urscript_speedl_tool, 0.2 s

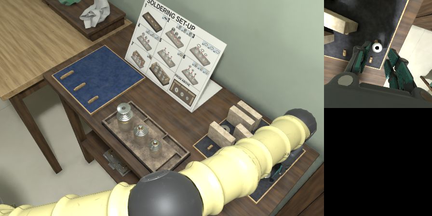R 353 882 443, -1 100 0, 68 0 -74, 44. Camera 977, 0 79 61, 100 0 0

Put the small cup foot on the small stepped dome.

speedl(in_tool([0.002, -0.005, 0.107, 0.00, 0.00, 0.00]), a=5)
rq_move(154)
